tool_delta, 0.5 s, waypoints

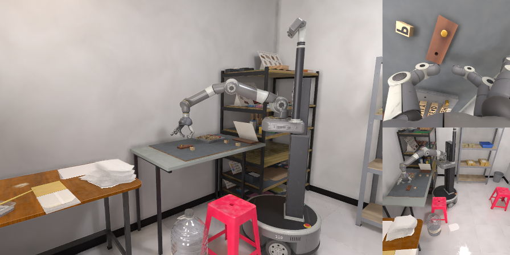R -49 401 1888, -2 100 1, -85 -2 53, 24, tips 0 -25 158, 30 125 157, 0 22 160, -30 125 157. Base. Camera 491, 0 17 99, 100 1 0

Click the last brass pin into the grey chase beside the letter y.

R568495518500501500499t500500500i500500500m500500500r500500500 B500500500
